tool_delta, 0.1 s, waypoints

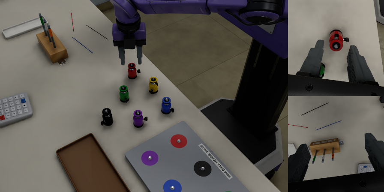R -181 452 901, 0 100 0, 54 0 -84, 94. L -55 665 747, 0 100 0, 100 0 5, 42. Camera 741, -2 75 66, 100 2 0

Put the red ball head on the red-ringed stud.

R500501500 L500500526501501500500
